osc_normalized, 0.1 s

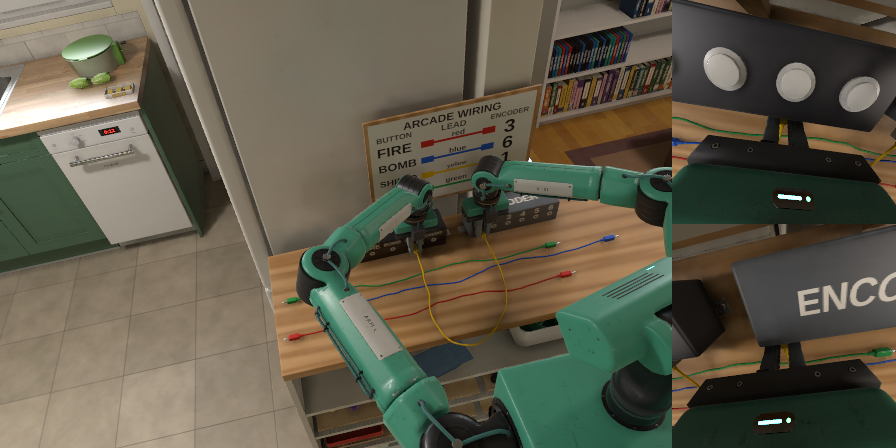R 700 -56 38, -1 1 -100, 0 -100 -1, 12. L 698 135 36, -1 1 -100, 0 -100 -1, 12. Base. Camera -211 376 1130, 70 -3 -72, -18 -98 -13

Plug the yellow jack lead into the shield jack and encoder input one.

[0.000, 0.000, 0.000, 0.000, 0.000, 0.000, 0.99, 0.000, -0.002, 0.001, 0.000, 0.000, 0.000, 1.00, 0.000, 0.000, 0.000]
